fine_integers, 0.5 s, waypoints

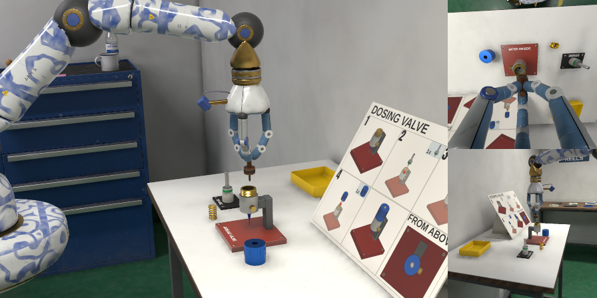R 597 -166 1004, 1 0 -100, 61 79 1, 4, tips 0 -10 146, 9 5 146, -8 5 147. Camera 144 -1215 1351, 34 90 -28, 93 -36 -4
59715,-16611,100424,10177,29672,80,428,0,-1007,14641,934,486,14650,-827,532,14679

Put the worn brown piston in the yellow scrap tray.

69273,-9565,100370,8682,27534,1223,544,0,593,13741,-1066,-614,13250,1173,-768,13279
